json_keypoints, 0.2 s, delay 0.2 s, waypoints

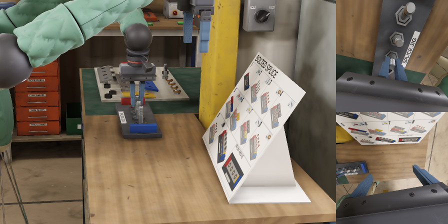R 605 -712 332, 0 0 -100, 0 -100 0, 110. L 562 -290 62, 0 1 -100, -100 9 0, 15. Camera 164 -1978 581, 27 91 -30, 96 -28 3
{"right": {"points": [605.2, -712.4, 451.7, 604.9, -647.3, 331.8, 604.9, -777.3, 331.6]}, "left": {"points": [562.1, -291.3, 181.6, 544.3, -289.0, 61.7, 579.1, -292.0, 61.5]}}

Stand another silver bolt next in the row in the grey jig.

{"right": {"points": [605.0, -712.1, 451.9, 604.6, -647.1, 331.9, 604.6, -777.1, 331.9]}, "left": {"points": [561.3, -291.4, 179.0, 535.2, -288.1, 59.1, 586.9, -293.0, 59.0]}}
